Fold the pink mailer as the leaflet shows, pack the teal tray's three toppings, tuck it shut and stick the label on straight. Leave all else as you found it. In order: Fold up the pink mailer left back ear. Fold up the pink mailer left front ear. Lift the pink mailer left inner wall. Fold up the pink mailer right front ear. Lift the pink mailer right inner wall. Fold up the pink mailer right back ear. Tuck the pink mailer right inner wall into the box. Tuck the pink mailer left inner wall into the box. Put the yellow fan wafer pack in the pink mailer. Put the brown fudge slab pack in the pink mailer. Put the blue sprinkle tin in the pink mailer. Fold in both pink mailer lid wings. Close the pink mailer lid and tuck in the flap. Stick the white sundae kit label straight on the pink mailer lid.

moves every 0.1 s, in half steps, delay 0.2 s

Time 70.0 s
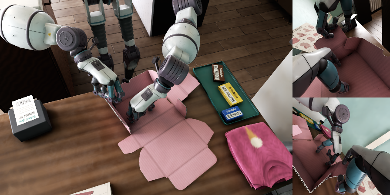C557 R476679363506592461579471445026t523526634i525590635m508554591e342632429 L505703360501600499581500559046t523488654i521396655m509446593e556659480

R546512516508504508500m500501503e550524475
R530512505506502504500t505507497e531516487 Lt502491500i503504500
Rt505508496e515510494 Lt502492500
Rt500499500m501500500
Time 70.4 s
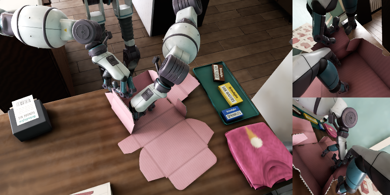C557 R485680370499594466579480442025t524527634i525590635m508554593e351637424 L505703360500600499581500559046t523487653i521395655m509446593e556659480

R484506487503500497500t498496501m500500499
R448504463506500493500i500501500 Li502504501
R414508449509500490500 Lt501492500
R398518462512502488500
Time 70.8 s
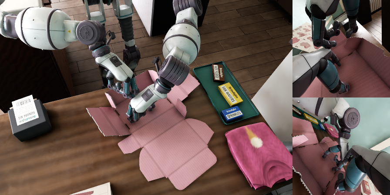C557 R483681368500594467579479442024t525528633i525589635m508555594e347634425 L505703360500600500581500559047t524488653i522395654m509446593e556659479

R402518478516496491500 Li502505501
R422496480518482497500 Lt500492500
R447468472517472499500
R465454467518468501500
